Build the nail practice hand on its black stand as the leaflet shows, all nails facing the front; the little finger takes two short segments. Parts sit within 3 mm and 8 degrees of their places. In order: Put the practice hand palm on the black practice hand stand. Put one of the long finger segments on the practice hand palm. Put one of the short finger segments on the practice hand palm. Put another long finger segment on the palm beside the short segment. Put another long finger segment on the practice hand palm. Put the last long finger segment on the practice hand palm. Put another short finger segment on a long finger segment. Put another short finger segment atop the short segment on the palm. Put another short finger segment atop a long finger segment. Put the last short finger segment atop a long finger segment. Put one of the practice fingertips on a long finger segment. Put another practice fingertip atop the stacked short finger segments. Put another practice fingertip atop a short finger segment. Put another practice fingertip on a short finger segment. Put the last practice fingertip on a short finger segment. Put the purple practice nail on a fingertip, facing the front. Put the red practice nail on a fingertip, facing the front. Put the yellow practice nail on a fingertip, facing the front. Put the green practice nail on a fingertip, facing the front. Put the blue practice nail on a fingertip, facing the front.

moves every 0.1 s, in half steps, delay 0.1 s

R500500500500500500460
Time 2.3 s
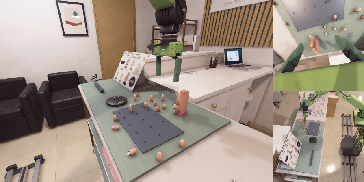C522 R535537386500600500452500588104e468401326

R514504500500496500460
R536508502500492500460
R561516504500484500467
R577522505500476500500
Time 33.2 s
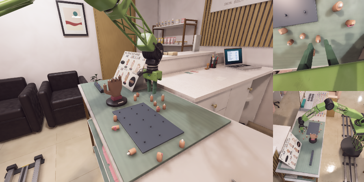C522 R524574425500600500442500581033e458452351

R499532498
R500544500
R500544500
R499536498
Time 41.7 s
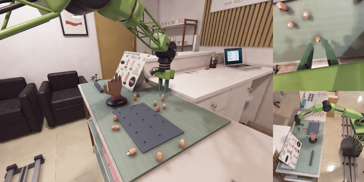C522 R541573425500600500442500581033e467463350

hold
hold
R500516500
R499532498
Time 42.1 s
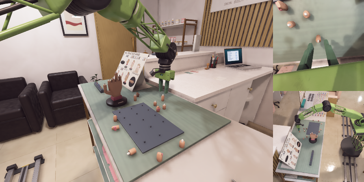C522 R541575425500600500442500581033e467464350

R499546498
R499546498
R500538500
R500524500
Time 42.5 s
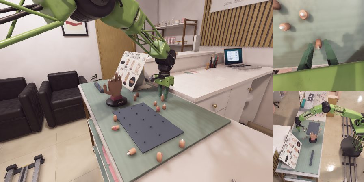C522 R541584425500600500442500581033e469469351

R500510500
hold
R500502500500500500467
hold
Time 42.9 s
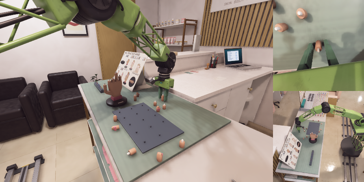C522 R541586425500600500442500581032e469470352

hold
hold
hold
hold
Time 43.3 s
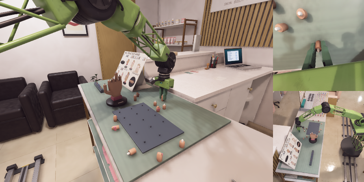C522 R541586425500600500442500581017e469469352

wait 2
R500478500
R496454501
R473434500
R448430500
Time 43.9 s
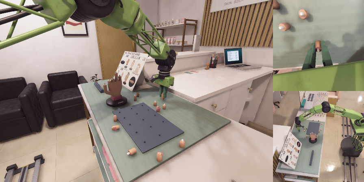C522 R540579425500600500442500581017e466463350

R430430498
R423434498
R417438497
R417440497
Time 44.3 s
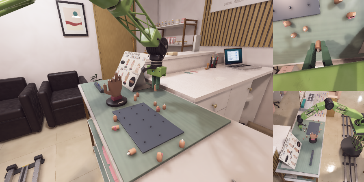C522 R525565425500600501441500581017e455445348

R416442498
R416442498
R416440498
R416440498
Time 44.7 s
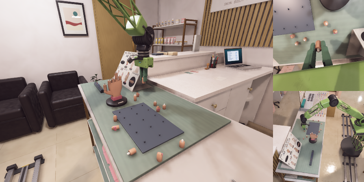C522 R507552424500600501442500581017e442430345

R417444497
R416444495498500501500
R414442496
R414446499
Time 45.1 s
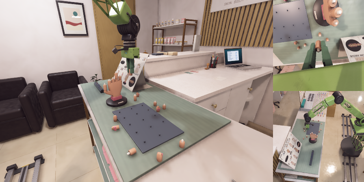C522 R488539424500600500442500581017e429417341

R416460498
R417478497
R437508498
R460532499
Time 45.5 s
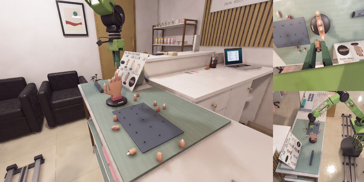C522 R470532423500600500442500581017e418410339

R483538500
R493528500
R500512500
R500506500
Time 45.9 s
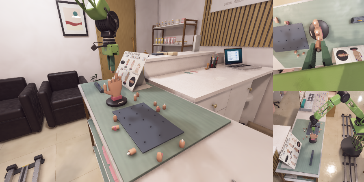C522 R467539423500600500442500581017e418411341

hold
hold
hold
R500504500
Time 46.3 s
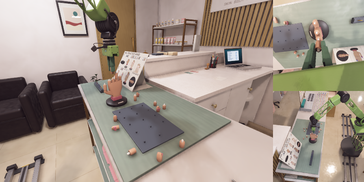C522 R467539423500600500442500581017e418411341

R500508500
R500512500
R500512500
R500510500
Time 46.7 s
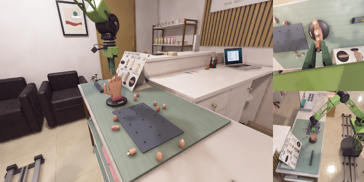C522 R467542423500600500442500581017e418412342

R500510500
R500510500
R500512500
R500512500
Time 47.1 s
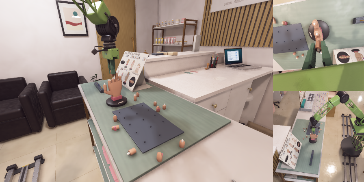C522 R467544423500600500442500581017e419413343

R500510500
R500510500
R500510500
R500510500
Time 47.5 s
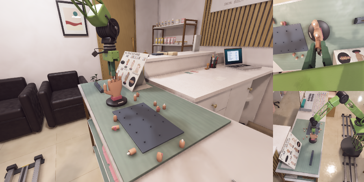C522 R467546423500600500442500581017e419414343

R500508500
hold
R501502502
hold
hold
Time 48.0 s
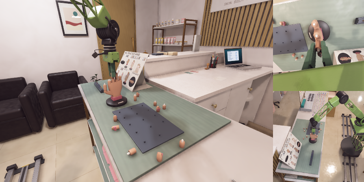C522 R467547423500600500442500581017e420414344

R500502500500500500516
hold
hold
hold
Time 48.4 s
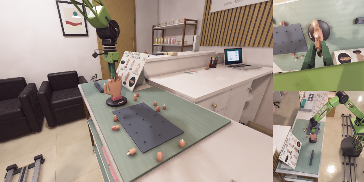C522 R467547423500600500442500581024e420415344

hold
hold
R501476502
R507450503
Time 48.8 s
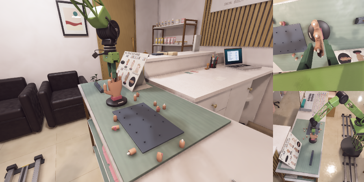C522 R467547423500600500442500581033e420415344

R524428503500496500500
R546430507500490500500
R574464512500486500500
R592506516500484500500
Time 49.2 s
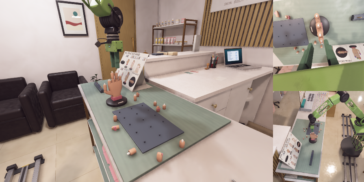C522 R476532424500600500437500577033e422413340

R593546518500482500500
R582568513500482500500
R563582510500484500500
R547598508500486500500
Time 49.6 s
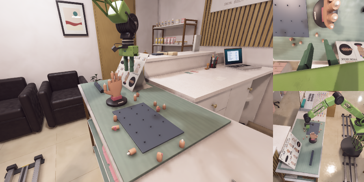C522 R494546427499600499427500569033e435426346

R528600505502488499500
R514596502502492499500
R506584501
R503568500
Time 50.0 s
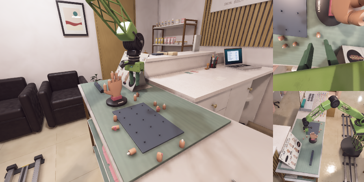C522 R498566428499600500423500564033e442437352

R499548498
R499532498
R500516500
hold
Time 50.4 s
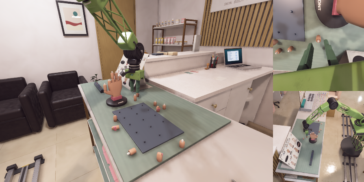C522 R498574428500600500423500564033e443441354

R500500500
hold
R500502500
R500516500
R499532498
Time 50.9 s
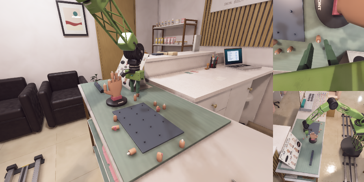C522 R498575428500600500423500564033e443442354

R499544498499498498500
R500544500
R498536501500500500500
R500526500
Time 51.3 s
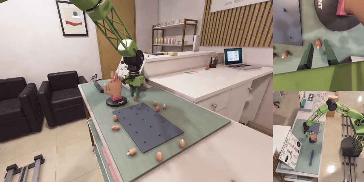C522 R498584428500600499423500563033e445447357

R500512500
hold
R500500500500500500467
hold
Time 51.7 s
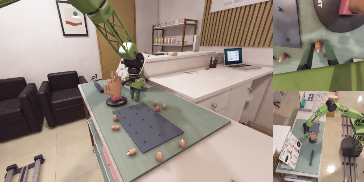C522 R498586428500600500423500564033e445448358

R500500500
hold
hold
hold
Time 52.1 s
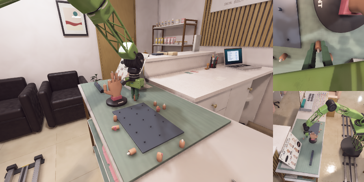C522 R498586428500600499423500564017e445448357

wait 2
R500478500
R499452498
R497424495500504500500
R491412491500508500500
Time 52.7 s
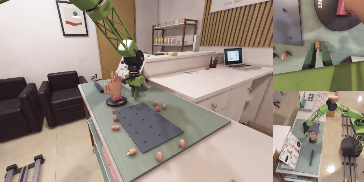C522 R498579428500600500423500564017e443442355

R481406479500510500500
R470408467500510500500
R460416457500512500500
R449424452498514501500
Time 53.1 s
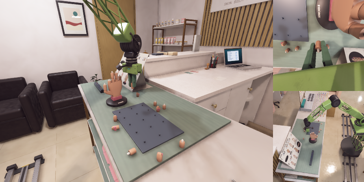C522 R494561424500600500427500569017e438430348

R441426458498514501500
R436428472498512501500
R430428488498512501500
R429432503500512500500
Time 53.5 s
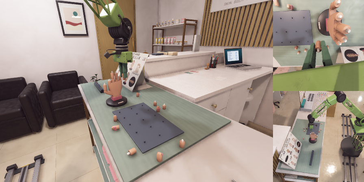C522 R482545415500600500434500575017e428414338

R425446518500510500500
R430466525498508501500
R449506521498506501500
R471536511
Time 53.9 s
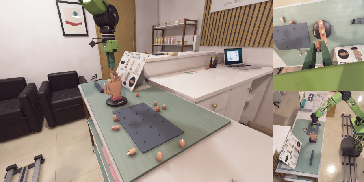C522 R465533419501600499441501581017e415406337

R488542504
R497530502
R500514500
R500506500
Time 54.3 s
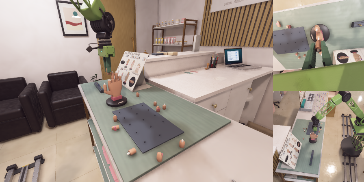C522 R462541420500600499442501581017e415409339

hold
hold
hold
R500504500
R500508500
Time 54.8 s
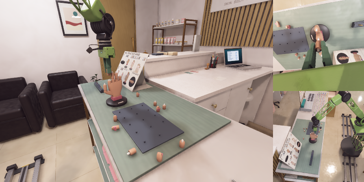C522 R462541420500600500442501581017e416409340

R500512500
R500510500
R500510500
R500510500
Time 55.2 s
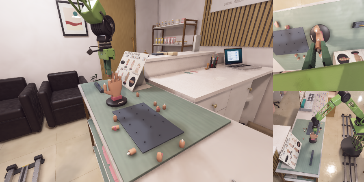C522 R462544420500600499442501581017e416410341

R500510500
R500510500
R500510500
R500510500
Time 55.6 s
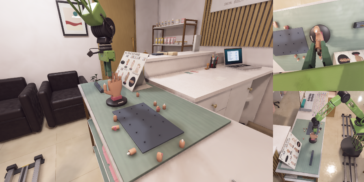C522 R462546420500600499442501581017e416411341

R500510500
R500510500
R500512500
R500510500
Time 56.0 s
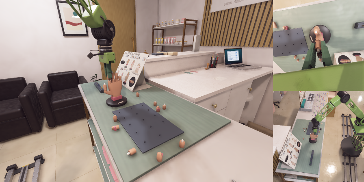C522 R462548420500600499442501581017e417412342

R500506500
hold
hold
R500500500500500500516
hold
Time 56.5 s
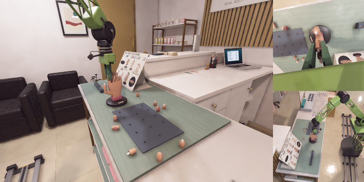C522 R462549420500600500442501581017e417412343

hold
hold
hold
hold
R500476500
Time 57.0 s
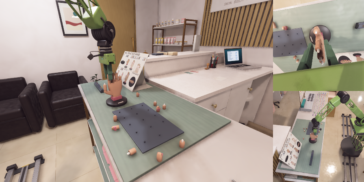C522 R462549420500600500442501581033e417412343

R502450499
R503422493
R506410484501500502496
R515422458
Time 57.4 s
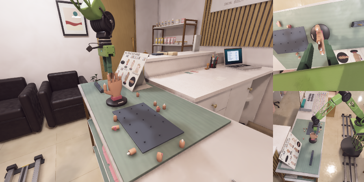C522 R463537419500600500442500581033e415408338

R523448432500498500500
R529492416
R532526409
R534546410
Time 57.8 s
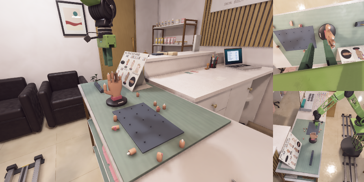C522 R468529404500600500441500581029e415399326

R533550411500498500500
R531552412
R531554412498498501500
R531554412497498500500
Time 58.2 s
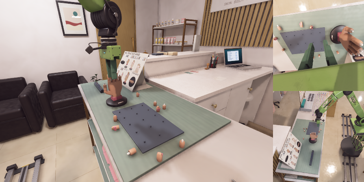C522 R475540384500600501440499580029e421397319

R531552412499498498500
R530550411500498500500
R531552412500498500500
R531554412500498500500
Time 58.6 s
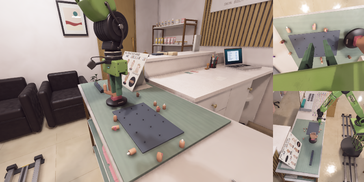C522 R481552365500600500439500579029e429398314

R531552412
R533552411499498498500
R531552412
R527554417498498501500
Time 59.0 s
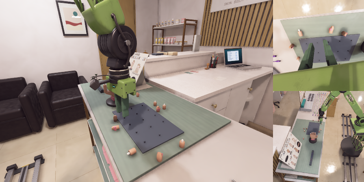C522 R489565343500600500437500578029e442402306

R526554423
R522550438
R517544451
R511534470
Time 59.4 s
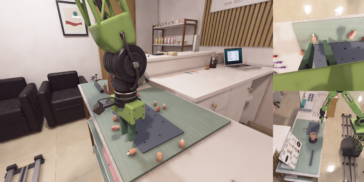C522 R494576329500600500437500578029e453408302

R504526485
R501514494
hold
hold
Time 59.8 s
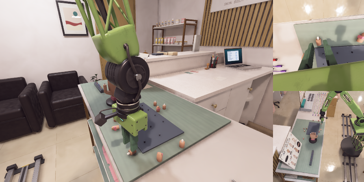C522 R494579327500600500437500578029e456410303

hold
R500512500500508500500
R497522500502518499500
R497532500500514500500
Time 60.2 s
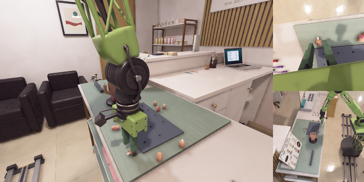C522 R494582327500600500442500582029e457411303

R499532498500508500500
R500530500
R500520500
R500510500
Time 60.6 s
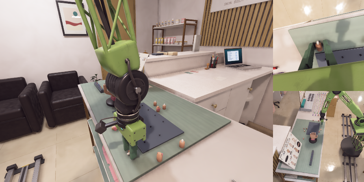C522 R494587327500600500445500584029e461415305

hold
R500500500
R500500500500500500471
R500500500
